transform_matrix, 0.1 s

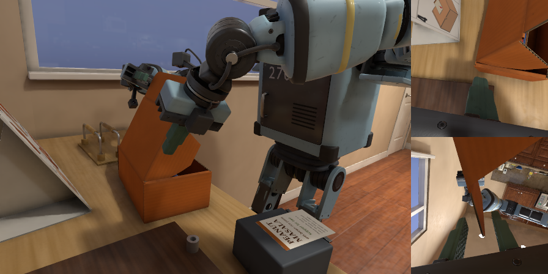R 510 -117 276, 4 100 3, -89 5 -44, 37. L 583 152 186, 20 -49 -85, -97 4 -25, 0. Base. Camera 778 557 346, -53 -79 -29, -84 54 7
right matrix: 0.446 -0.894 0.042 0.510 0.009 0.051 0.999 -0.117 -0.895 -0.445 0.031 0.276; gripper: 0.037
left matrix: -0.161 -0.967 0.197 0.583 -0.869 0.044 -0.492 0.152 0.467 -0.250 -0.848 0.186; gripper: 0.000
base: 0.000 0.000 0.000

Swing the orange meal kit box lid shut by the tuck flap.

right matrix: 0.444 -0.895 0.049 0.510 0.006 0.058 0.998 -0.114 -0.896 -0.443 0.031 0.276; gripper: 0.004
left matrix: -0.160 -0.968 0.196 0.583 -0.870 0.044 -0.491 0.152 0.467 -0.249 -0.849 0.185
